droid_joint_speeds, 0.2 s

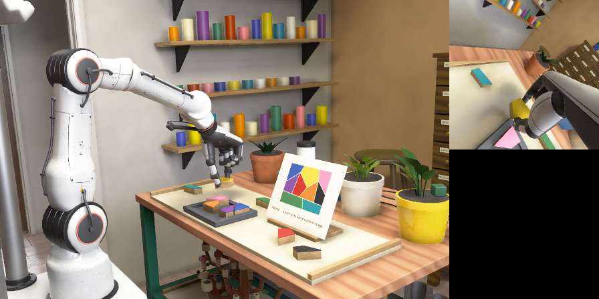R joints -17 1 112 -7 33 -21, 603 185 90, 6 -9 -99, 89 45 2, 26, tips 21 33 176, 22 98 177, 9 63 89, -14 60 80, -31 59 73. Torso joints 385. Base. Camera -204 -1054 483, 54 82 -20, 83 -56 -4

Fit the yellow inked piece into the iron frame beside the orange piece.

[0.20, -0.45, 0.47, -0.40, -0.03, 0.29, 0.92, 0.000, 0.000, 0.000, 0.000, 0.000, 0.000, 0.000, 0.000, 0.000, 0.000, 0.000, 0.000, 0.000, 0.000, 0.000, 0.000, 0.000, 0.000, 0.00]
